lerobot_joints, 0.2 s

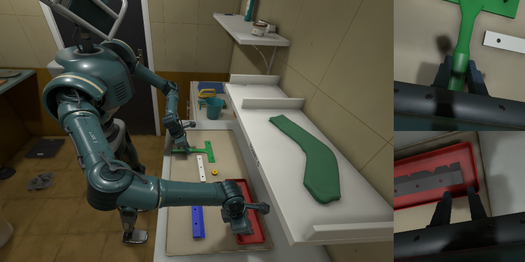R joints 80 61 -99 69 -92 52 11, 571 -467 69, 34 0 -94, -1 -100 0, 28. L joints 56 6 -89 97 31 -92 92, 404 -54 23, 41 2 -91, 3 -100 -1, 26. Torso joints 508. Base. Camera 368 -728 704, 9 77 -63, 100 -7 5
{"right_j1.pos": 79.5, "right_j2.pos": 60.6, "right_j3.pos": -98.9, "right_j4.pos": 69.2, "right_j5.pos": -92.5, "right_j6.pos": 51.8, "right_j7.pos": 11.0, "right_grip.pos": 25, "left_j1.pos": 55.5, "left_j2.pos": 6.2, "left_j3.pos": -89.4, "left_j4.pos": 97.4, "left_j5.pos": 31.3, "left_j6.pos": -92.5, "left_j7.pos": 91.5, "left_grip.pos": 24, "t1.pos": 508.5, "forward.pos": 0.0, "left.pos": 0.0, "turn_left.pos": 0.0}

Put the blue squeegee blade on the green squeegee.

{"right_j1.pos": 80.2, "right_j2.pos": 69.7, "right_j3.pos": -99.6, "right_j4.pos": 82.4, "right_j5.pos": -96.8, "right_j6.pos": 51.9, "right_j7.pos": 16.4, "right_grip.pos": 31, "left_j1.pos": 55.5, "left_j2.pos": 6.1, "left_j3.pos": -89.4, "left_j4.pos": 97.3, "left_j5.pos": 31.4, "left_j6.pos": -92.6, "left_j7.pos": 91.5, "left_grip.pos": 0, "t1.pos": 508.4, "forward.pos": 0.0, "left.pos": 0.0, "turn_left.pos": 0.0}
